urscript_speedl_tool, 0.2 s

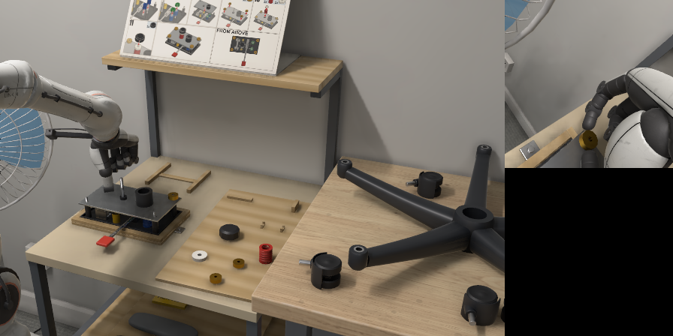R -362 727 1392, 0 100 5, -6 -5 100, 14, tips 17 41 154, 33 89 157, 9 63 99, -14 59 88, -31 57 79. Base. Camera 785, 0 44 90, 100 -1 0

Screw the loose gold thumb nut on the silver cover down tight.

speedl(in_tool([0.000, 0.000, 0.000, 0.00, 0.00, 0.00]), a=5)
rq_move(246)
set_thumb([-0.014, 0.023, 0.001])
set_index([0.013, -0.015, 0.001])
set_middle([0.000, 0.000, 0.000])
set_ring([0.000, 0.000, 0.000])
set_little([0.000, 0.000, 0.000])
set_base([0.000, 0.000, 0.00])
